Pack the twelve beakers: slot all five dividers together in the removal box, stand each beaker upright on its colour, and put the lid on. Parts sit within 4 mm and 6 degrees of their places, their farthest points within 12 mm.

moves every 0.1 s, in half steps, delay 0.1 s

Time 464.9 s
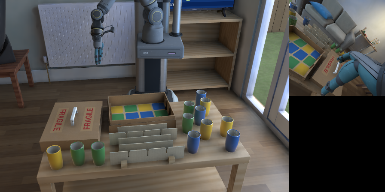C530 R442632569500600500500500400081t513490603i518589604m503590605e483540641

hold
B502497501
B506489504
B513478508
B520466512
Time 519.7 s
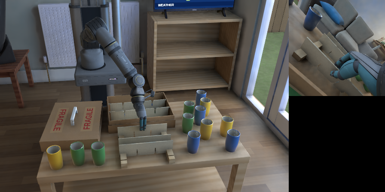C530 R497690500501600493514493401004t513531605i518548606m504547606e442591560

Rt500503499i500497498m500499499
R499500498t501508497i500495498m500499498
Rt501513494i499494497m500498497
Ri499493497m500496498
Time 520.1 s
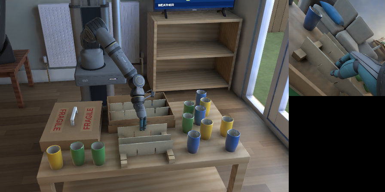C530 R497691500501600493514493401000t513533605i518545606m504546605e442591559

Rt501512495i499491496m500494497
Rm500494498
Rm500495498
hold
hold
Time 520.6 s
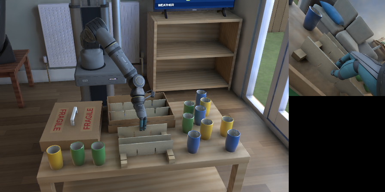C530 R497691500501600493514493401000t513534604i518544605m503545605e442591559

R498488501
R498472501
R500444500500496500500
R500422500500492500500
R501406506500488500500
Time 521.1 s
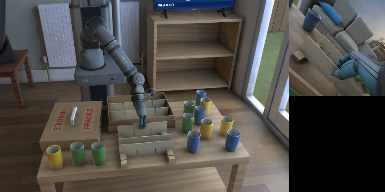C530 R497688500501600493514493401000t513534604i518544605m503545605e442589560

R504404516500484500500
R506422526501474502500
R511444535504462503500
R512470541504456504500
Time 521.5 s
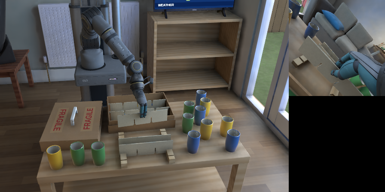C530 R497672502501600493523493403000t513534604i518544605m503545605e437579566

R515486548505452506500
R515496553505452506500
R516498554504452504500
R516500554504452504500e476494501
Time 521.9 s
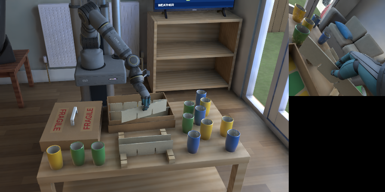C530 R500668510499600495548496412000t513534604i518544605m503545605e434574569

R517500556504452504500e471498497
R517500556504452504500
R517500556504452504500
R516500554503452501500
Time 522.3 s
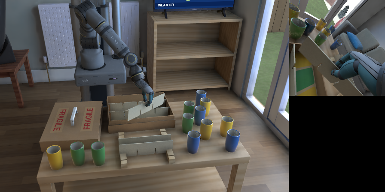C530 R503668519498600497570500429000t513534604i518544605m503545605e430574569

R516500554504452498500
R515500555502452495500
R515500555502452495500
R515500555501452493500
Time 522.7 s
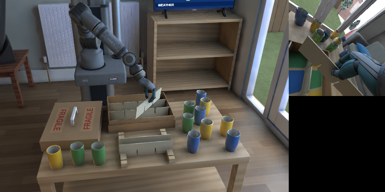C530 R505668529498600498587500451000t513534604i518544605m503545605e423576566

R515500555501452493500
R515498553501452493500
R515498553501452493500
R515500551501452493500
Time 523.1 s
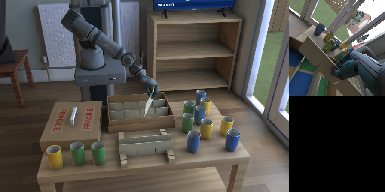C530 R508669538503600498597497477000t513534604i518544605m503545605e415584561

R513504547501452493500i499492497m501494497
R511510539501456493500
R509514531502462495500
R505512520501474497500
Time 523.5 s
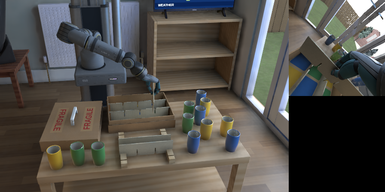C530 R510669546507600500600493504000t513534604i518545605m504545605e409596555

Re497532490
hold
hold
hold
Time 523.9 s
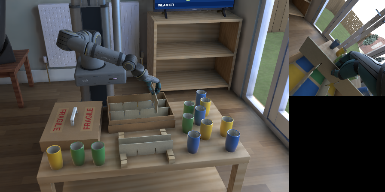C530 R511671549508600501598492515000t513534604i518545605m504545605e408603553

hold
R499500498504498498500
R497502495508498494500
R498502492512496492500
R498506492512496492500
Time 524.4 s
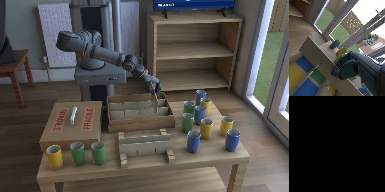C530 R511671549509600503598491516000t513534604i518545605m504545605e407605553

R499518494
R498530496
R499526494
R500516491
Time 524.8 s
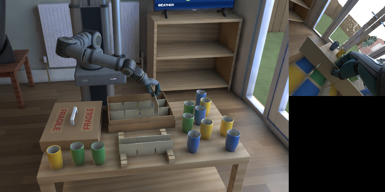C530 R511673548512599508598487517000t513534604i518545605m504545605e406611552

R500508496496500500500
R499508503490500498500
R499508507487500497500
R497508508490500498500
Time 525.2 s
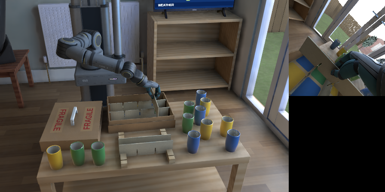C530 R511676547512599506598487517000t513534604i518545605m504545605e407612551

R498506505493500499500
hold
hold
hold
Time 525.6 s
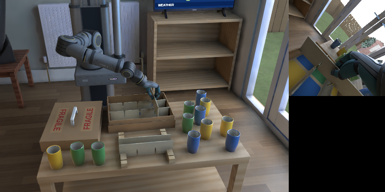C530 R511677548513599501597487518000t513534604i518545605m504545605e407609552

R500514500
R500532500
R500544500
R499544498
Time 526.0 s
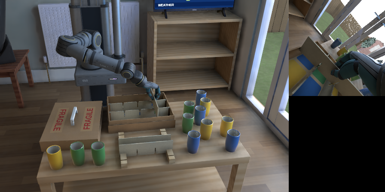C530 R511678548513599501597487518000t513534604i518545605m504545605e407610552

R499532498
hold
hold
hold
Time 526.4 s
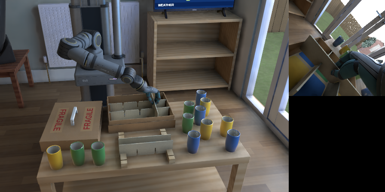C530 R511685548513599501597487518000t513534604i518545605m504545605e408612551

hold
R500508500t502515494i499490496m500494497
R498518501t503523489i499485493m500491495
R498528501t503526487i499483492m500490494
R500532500
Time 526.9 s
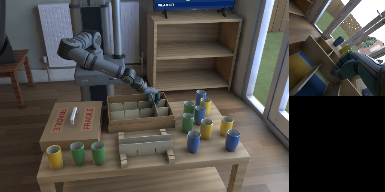C530 R511686548513599501597487518000t513534604i517544605m503544605e409613551

R500532500
R500528500m503490494
R498520501
Re502510499
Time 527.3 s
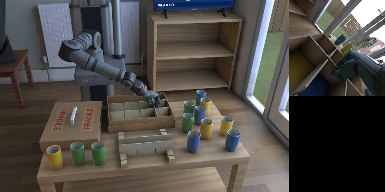C530 R511691548513599501597487518000t512534604i515544605m501544604e410615550

hold
hold
hold
hold
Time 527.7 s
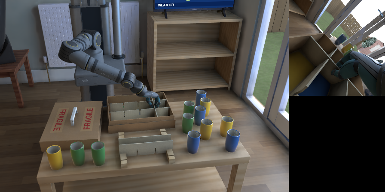C530 R511691548514599501597487518000t512534604i516545606m501544605e409616550

R500506500t502513495i501491497m502495498
R500504500t500501500i500499500m500499500
R500500500t500499500i500501500m500501500
R500496500t500499500i499501500m499502500
R498480501t500498499i499502499
R499460498500502500500t500498499i499503499m499503499
R497438495500512500500t501493500i500508500m500507500
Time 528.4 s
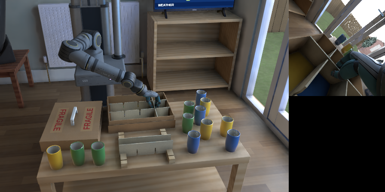C530 R511690548513599501597487518002t511531604i515547605m500546605e409615550

R498428487500524500500i502507500m501506500
R495436476500534500500t501496501i502504500m502505501e506406521
R494450461503540501500i502501500m502502501
R491468451503542501500
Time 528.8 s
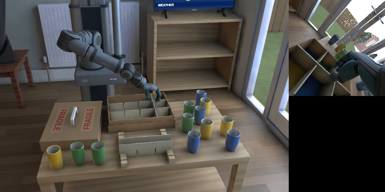C530 R511679545513599499599487504015t512526604i516553605m502553605e409603553

R489478447503544501500i501500500m501500500
R489486443501544502500m501500500
R488490437501544502500
R488492428501544502500
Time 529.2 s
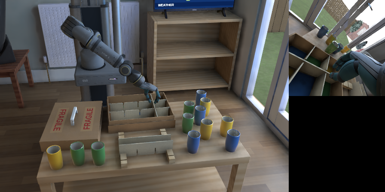C530 R509676536512599498597488479015t513526605i518553605m503553605e415589558

R484494420500546500500
R484494416500546500500
R483494414500546500500
R483494414501546502500
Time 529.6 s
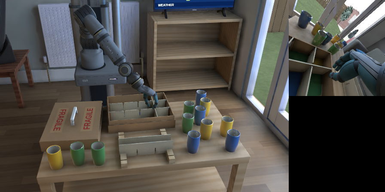C530 R507676525510599496590489458015t513526605i518553605m503553605e429578565

R484496416501546502500
R484496416501546502500
R484498416501546502500
R484498416501546502500
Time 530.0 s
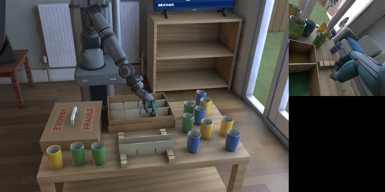C530 R505675509508600494573490433015t513526605i518553605m503553605e439577568

R485498418501544502500
R486500420501544502500
R485502422501544502500
R486506429501546502500
